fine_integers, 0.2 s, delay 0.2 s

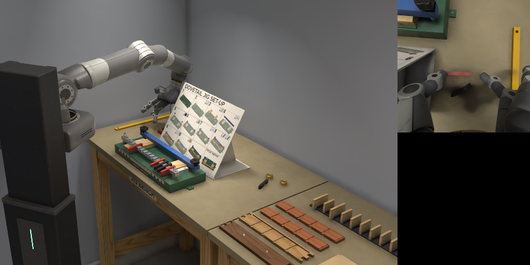R 688 -99 57, -37 22 -90, 51 86 0, 75, tips 0 -50 176, 30 124 157, 0 48 178, -30 124 157. Base. Camera -1443 -1157 1053, 85 35 -40, 38 -92 0
68757,-9858,5682,-7203,-26123,-1639,7529,0,-5031,17559,3034,12445,15691,0,4828,17797,-3034,12442,15712,0,0,0

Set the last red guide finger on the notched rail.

67787,-10550,4709,-7098,-26065,-1609,7623,0,-5122,17547,3034,12451,15683,0,4890,17785,-3034,12440,15715,3,0,4
